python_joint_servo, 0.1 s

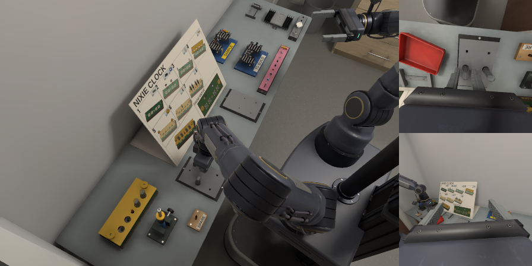R joints 41 -11 -20 125 68 89 52, 326 -315 1110, 76 64 -7, 64 -76 -5, 110. L joints 26 27 35 119 -46 52 -131, 383 211 848, 0 0 -100, -17 99 0, 28. Torso joints 454. Camera 183 595 1759, 27 -44 -86, -80 -60 5
right.servo_j([0.716, -0.200, -0.355, 2.185, 1.183, 1.553, 0.902])
right.gripper.move(0.110)
left.servo_j([0.455, 0.464, 0.602, 2.078, -0.811, 0.902, -2.278])
left.gripper.move(0.028)
torso.move(0.454)

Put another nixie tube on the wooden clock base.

left.servo_j([0.452, 0.473, 0.595, 2.084, -0.825, 0.890, -2.267])
